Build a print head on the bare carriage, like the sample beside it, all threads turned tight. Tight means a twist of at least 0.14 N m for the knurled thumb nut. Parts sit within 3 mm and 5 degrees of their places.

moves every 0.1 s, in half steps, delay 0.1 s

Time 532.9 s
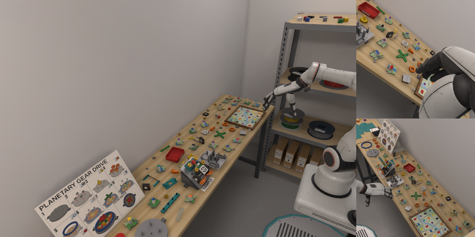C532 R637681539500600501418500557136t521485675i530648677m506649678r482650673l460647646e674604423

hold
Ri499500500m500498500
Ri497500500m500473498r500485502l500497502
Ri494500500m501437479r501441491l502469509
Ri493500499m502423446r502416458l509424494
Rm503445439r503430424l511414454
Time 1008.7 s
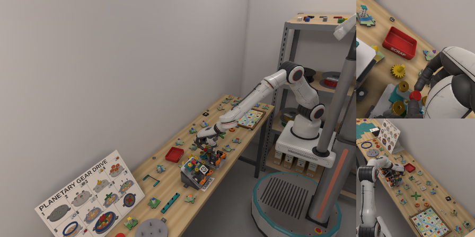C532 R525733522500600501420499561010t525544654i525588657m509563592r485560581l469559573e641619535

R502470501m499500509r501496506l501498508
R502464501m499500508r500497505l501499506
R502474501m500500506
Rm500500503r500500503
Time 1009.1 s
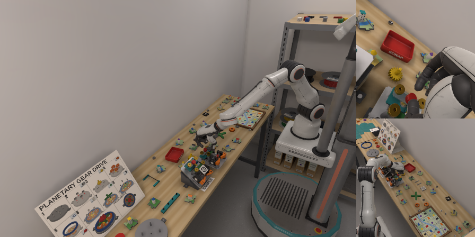C532 R525727522499600501420499561010t525545654i525589657m509562603r486556590l469556583e643618535

Rr500501502l501500501
Rr500501502
R505496504t499497500i499503500r500501502
R508488524t499491501i499508500
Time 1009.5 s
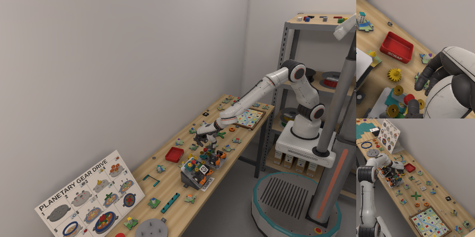C532 R525727522500600501420499561010t525544654i525590657m509562605r486556593l470556584e643617536

R511478551500502500500t498487501i498512500
R515476585497510501500t499490500
R519484608497518503500
R522490619496528505500
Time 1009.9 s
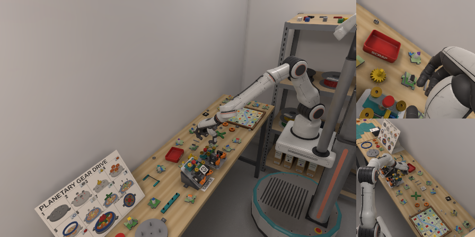C532 R528723539499600499425499566029t523532655i523601657m509562605r486557593l470556584e647613542

R522494619496540505500
R520500618495548507500
R520504617495550507500
R520508617496554509500
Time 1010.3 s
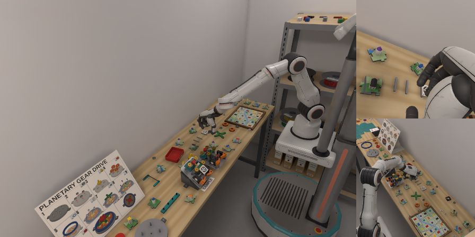C532 R531723565493600495451501587029t523532654i523602657m509562605r486557593l470556584e648612549

R520510617498556510500
R519512616500558511500
R517514613500558511500
R517518613503556510500
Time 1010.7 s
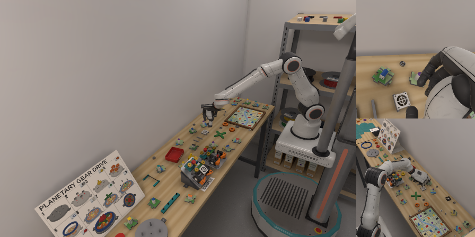C532 R535726590483599498492501600029t523532654i523602657m509562605r486557593l470556584e644615555

R517520615505556510500
R515522613505556510500
R515524613505554510500
R514526612505552508500
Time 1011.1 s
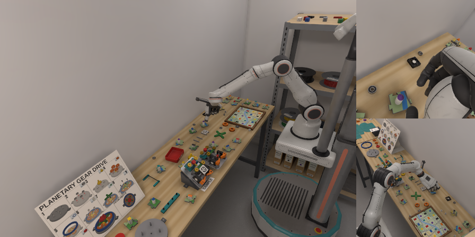C532 R537731616476597507533501594029t523532654i523602657m509562605r486557593l470556584e636621562

R512526611507550509500
R511526607508548507500
R512524600508544507500
R507522584506536507500
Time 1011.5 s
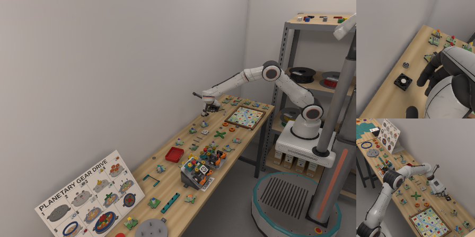C532 R539737640476595520564501576029t523532654i523602657m509562605r486557593l470556584e626633572

R507516562507528505500
R505508532506516502500
R503500510
hold
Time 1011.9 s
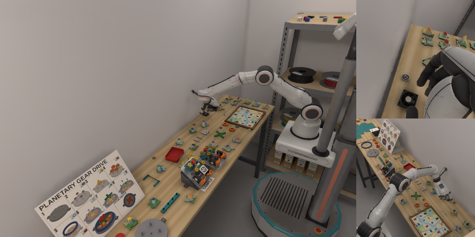C532 R540739649477594525574500567029t523532654i523602657m509562605r486557593l470556584e623639576

hold
R504512508
R503526514
R503536516
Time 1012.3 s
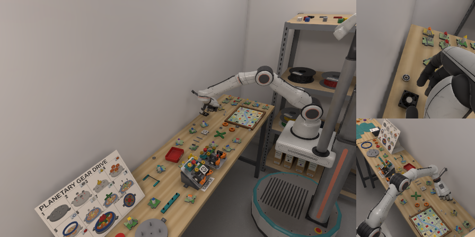C532 R540742651477594526574500567029t523532654i523602657m509562605r486557593l470556584e622641577

R500536513500498500500
R502528507
R504520501
R503508499
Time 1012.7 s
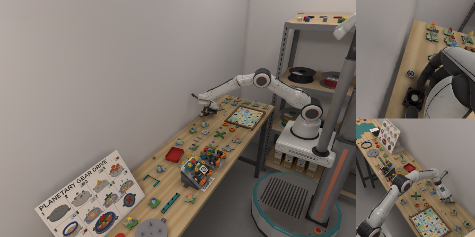C532 R540749653477594526574500567029t523532654i523602657m509562605r486557593l470556584e620644578

hold
R502498501
hold
Rt501506500i501497500
Rt501508500i501495500
hold
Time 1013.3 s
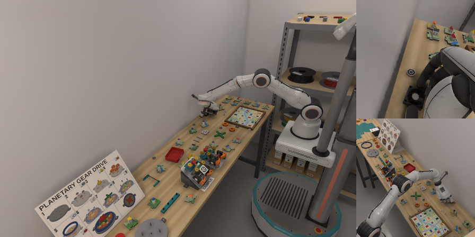C532 R540750653477594526574500568023t524536655i524599657m509562605r486557593l470556584e620644579

Ri500495500
Ri500495500
Rt500498500i500499499
Rt500501499i501498498m500500498r500501498l500500498
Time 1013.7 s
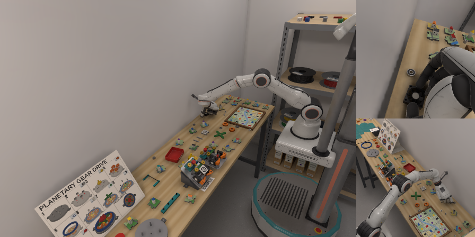C532 R540750653477594526574500568019t524538655i524595657m509562605r486557593l470556584e620644579

Rt500503498i501496498m500500495r500500496l501500496
Rr500500496
Rt500505499i500495499m500500495r499500496l501501496
Rm500500496r499500496l501501496
